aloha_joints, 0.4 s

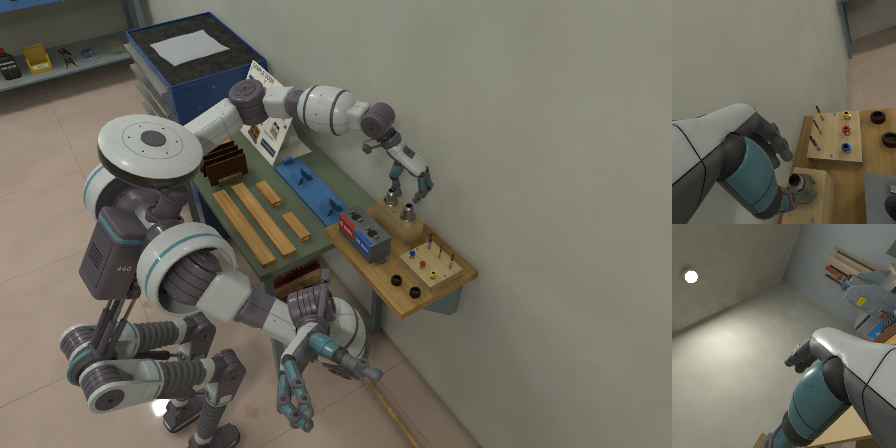R joints 77 33 61 139 -54 -59 67, 114 -775 450, 3 -99 16, -97 1 23, 119, tips 21 -14 152, 30 130 154, 6 130 154. L joints 139 7 -90 75 99 -57 9, 793 -277 172, -2 -3 -100, -48 87 -1, 38, tips 22 -29 153, 34 -87 155, 9 -87 154. Torso joints 276. Camera -142 -1095 1217, 45 57 -69, 78 -63 -1
[2.434, 0.128, -1.573, 1.312, 1.723, -0.998, 0.155, 0.32, 0.022, -0.029, 0.153, 0.034, -0.087, 0.155, 0.009, -0.087, 0.154, 1.342, 0.568, 1.057, 2.431, -0.944, -1.038, 1.176, 1.00, 0.021, -0.014, 0.152, 0.030, 0.130, 0.154, 0.006, 0.130, 0.154, 0.276]

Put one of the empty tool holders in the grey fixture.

[2.452, 0.109, -1.595, 1.299, 1.724, -1.001, 0.139, 0.32, 0.022, -0.029, 0.153, 0.034, -0.087, 0.154, 0.009, -0.087, 0.154, 1.346, 0.579, 1.061, 2.427, -0.944, -1.039, 1.173, 1.00, 0.021, -0.014, 0.152, 0.030, 0.130, 0.154, 0.006, 0.130, 0.155, 0.273]
